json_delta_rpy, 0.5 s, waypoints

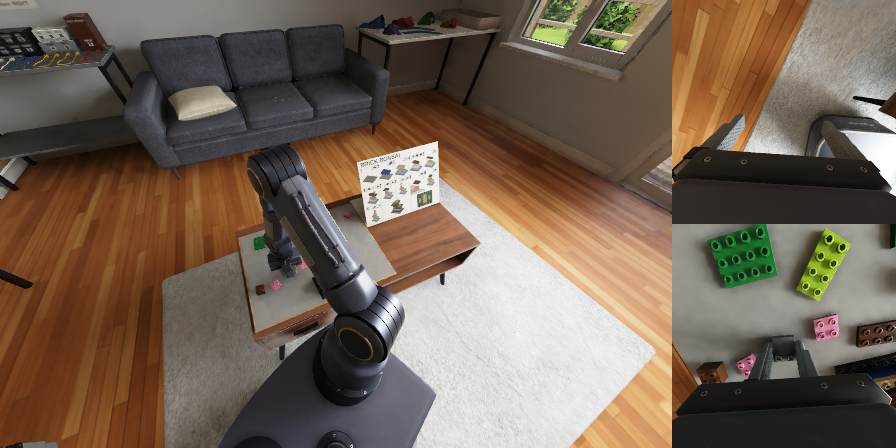R 434 -248 453, 0 0 -100, -51 -86 0, 30. L 421 437 597, 0 0 -100, 0 -100 0, 110. Base. Head -49 50. Camera 23 -57 1244, 42 -48 -77, -75 -66 0

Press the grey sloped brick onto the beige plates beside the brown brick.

{"right": {"position": {"x": -2.0, "y": 0.2, "z": 18.5}, "rotation": {"roll": 0.0, "pitch": 0.1, "yaw": 5.0}, "grip": 0.00}, "left": {"position": {"x": -0.1, "y": -0.5, "z": 0.4}}, "base": {"forward": 0.0, "left": 0.2, "turn_left": 0.0}}
